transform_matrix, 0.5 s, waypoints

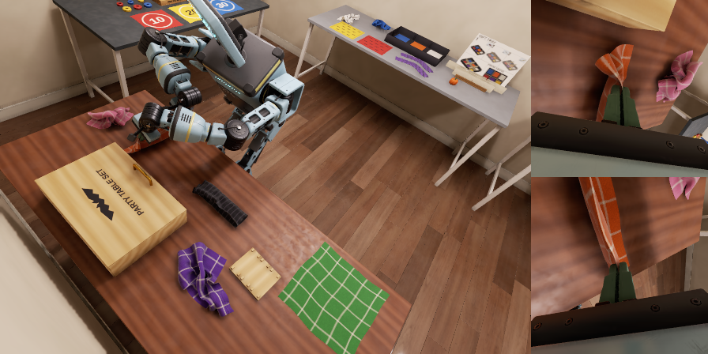R 451 -50 99, 0 -47 -88, -1 -88 47, 2. L 631 -46 100, 1 -48 -88, 0 -88 48, 2. Base. Camera 1076 789 1005, -58 -29 -76, -63 75 19
right matrix: 1.000 -0.013 -0.004 0.451 -0.013 -0.881 -0.473 -0.050 0.003 0.473 -0.881 0.099; gripper: 0.002
left matrix: 1.000 -0.004 0.008 0.631 0.000 -0.880 -0.476 -0.046 0.009 0.475 -0.880 0.100; gripper: 0.002
base: 0.000 0.000 0.000

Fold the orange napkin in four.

right matrix: 1.000 -0.013 -0.004 0.451 -0.013 -0.880 -0.475 -0.049 0.003 0.475 -0.880 0.099; gripper: 0.000
left matrix: 1.000 -0.004 0.008 0.631 0.001 -0.879 -0.477 -0.045 0.009 0.477 -0.879 0.100; gripper: 0.000
base: 0.001 0.052 0.000
